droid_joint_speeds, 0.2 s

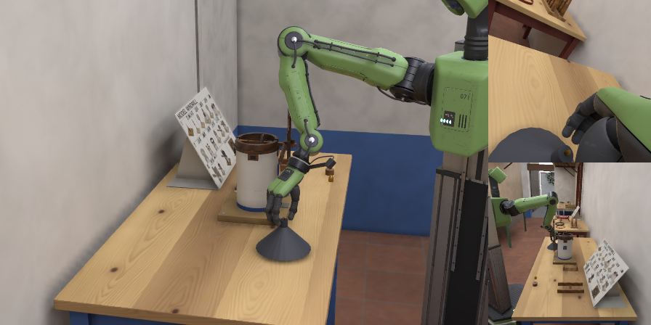R joints -55 124 128 -44 130, 424 -328 898, 3 -2 -100, 99 -13 3, 39, tips 15 20 124, 23 74 125, 7 73 125, -10 40 66. Torso joints 708. Base. Camera 1681 716 1643, -68 -65 -34, -69 73 0

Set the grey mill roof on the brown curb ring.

[-0.04, 0.02, -0.11, 0.21, 0.03, 0.60, 0.000, 0.000, 0.000, 0.000, 0.000, 0.000, 0.000, 0.000, 0.000, 0.000, 0.000, 0.000, 0.000, 0.000, 0.000, 0.00]
